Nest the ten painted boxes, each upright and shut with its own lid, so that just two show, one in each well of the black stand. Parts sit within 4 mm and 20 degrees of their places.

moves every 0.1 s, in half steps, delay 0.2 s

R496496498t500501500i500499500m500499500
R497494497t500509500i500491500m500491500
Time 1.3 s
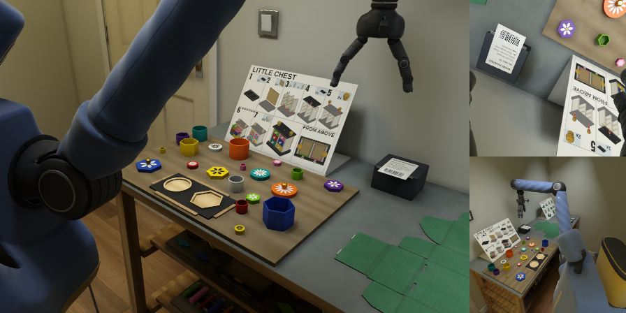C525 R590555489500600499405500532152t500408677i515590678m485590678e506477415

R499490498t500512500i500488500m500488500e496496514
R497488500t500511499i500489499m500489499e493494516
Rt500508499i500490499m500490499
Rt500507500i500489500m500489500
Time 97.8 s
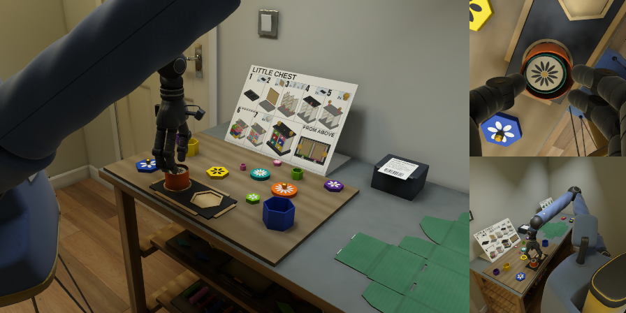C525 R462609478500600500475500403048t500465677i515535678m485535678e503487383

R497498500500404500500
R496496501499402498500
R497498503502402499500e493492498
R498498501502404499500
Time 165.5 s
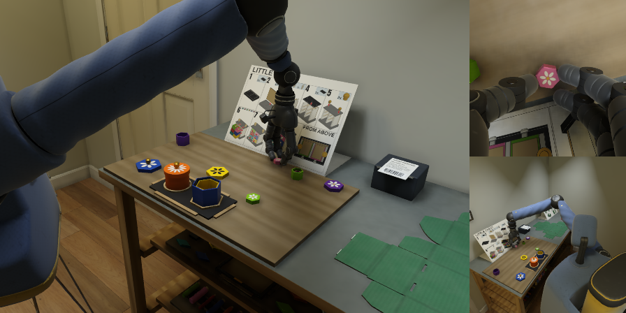C525 R539623518500600500453500588018t500478676i515520678m485518678e506502417

R541464440500512500500i500497499e506490454
R543476439500510500500m500499500e509494457
R535492451500508500500t500502499
R523502468500506500500
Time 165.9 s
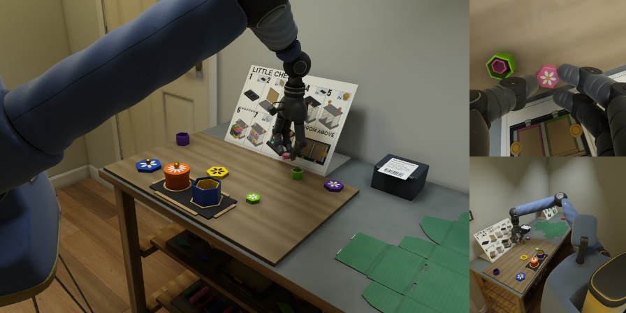C525 R546614509500600500460500592017t500479677i515520678m485517678e506498408

R512508483
R502504493499502498500
hold
hold
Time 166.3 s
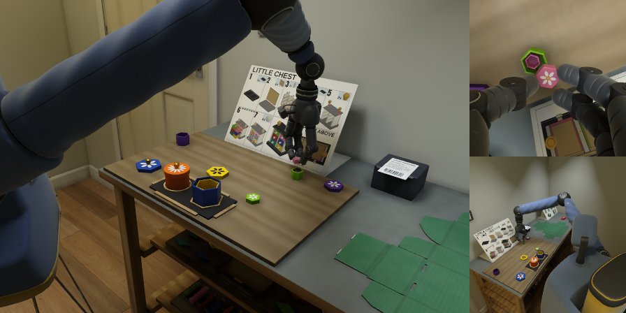C525 R552614501500600501464499593016t500479676i515519678m485516678e508499402

hold
R497502487498508501500
R498508476498516501500
R498512478500514500500
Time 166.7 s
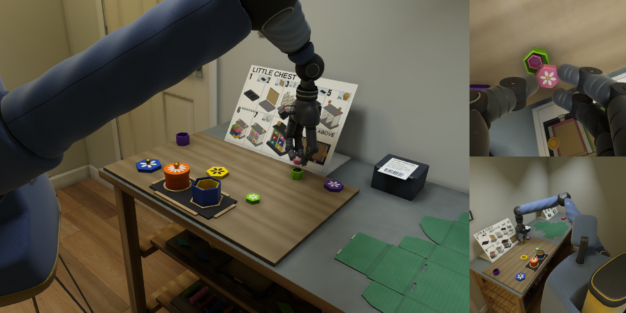C525 R552615500500600500464500593016t500479676i515519678m485516678e508499402

R497512490500508500500
R497512497
R497512500
R497506500
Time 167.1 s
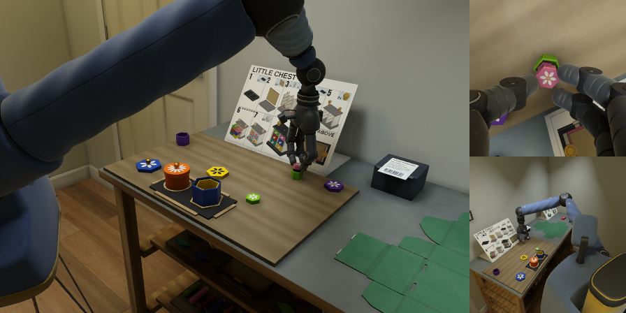C525 R552617496500600500473500596016t500479676i515519678m485516678e510500398

R497500500
hold
hold
Rt500499500i500501500m500501500
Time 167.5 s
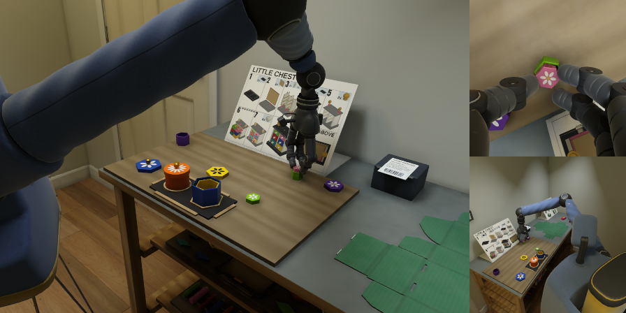C525 R552619496500600500473500596016t500479676i515519678m485516678e511502398

hold
Rt500499500
Rt500499500i500501500m500501500
Rm500501500
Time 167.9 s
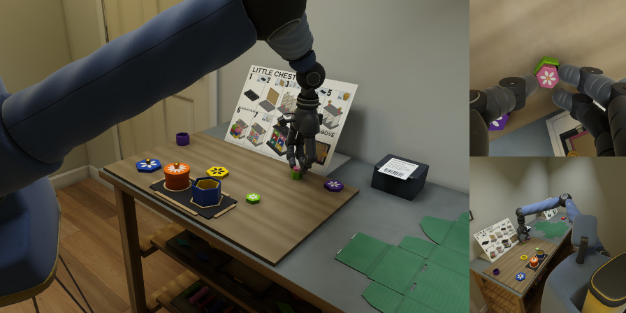C525 R552619496500600500473500596018t500478677i515520678m485517678e511502398

Rt500499500i500501500
Ri500501500m500501500
Rt500499500m500501500
Ri500501500
Rt500499500m500501500
Ri500501500m500501500
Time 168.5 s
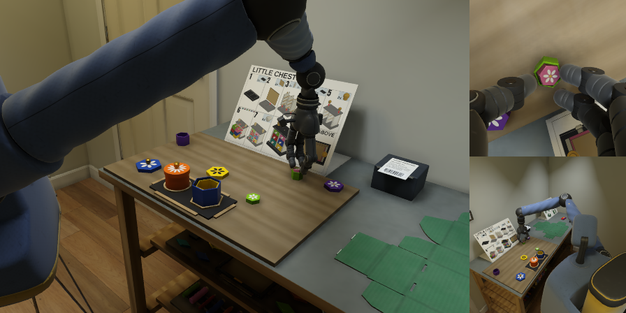C525 R552619496500600500473500596022t500476677i515522678m485519678e511502398

Rt500499500
R496496501t500501500m500504500
R494482505t500501500
R490472510
R484478518e491490515
R479496522
R486506517
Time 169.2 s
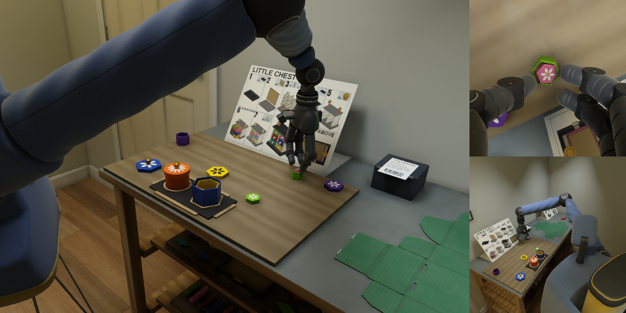C525 R551616497500600500473500596024t500476677i515523678m485522678e510500398

R494508508
R498508501t500499500
R497506500
R497506500
